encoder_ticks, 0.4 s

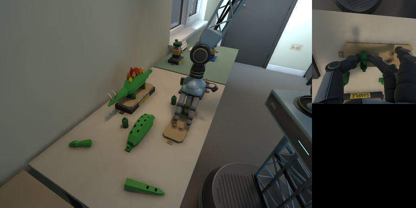R joints 37 27 18 135 -11 20 -80, 486 -137 54, 2 8 -100, 35 93 8, 12, tips 0 -19 174, 30 96 176, 0 17 177, -30 96 176. Torso joints 480. Base. Camera 586 510 569, 8 -79 -61, -99 -12 2
2467,2354,2255,3585,1928,2272,1137,12,0,-19,174,30,96,176,0,17,177,-30,96,176,480,0,0,2048

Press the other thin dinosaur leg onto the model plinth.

2454,2375,2241,3582,1918,2254,1148,0,0,18,153,30,95,177,0,-39,137,-30,95,177,480,0,0,2048
